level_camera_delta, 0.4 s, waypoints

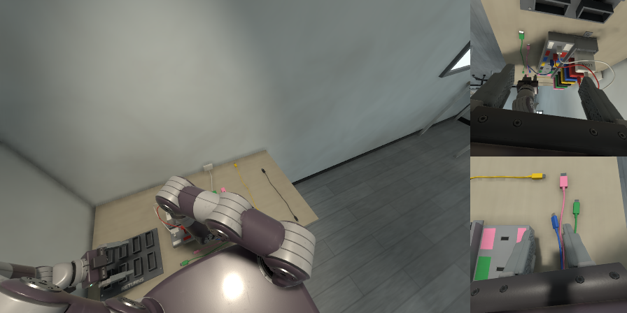R 5 863 308, 58 71 39, 55 0 -83, 42. L -396 722 140, 55 73 40, -47 -13 88, 94. Base. Camera 914, 0 75 66, 100 0 0

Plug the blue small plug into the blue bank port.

R506504502503499502476 L500500500500500500500 B500500500
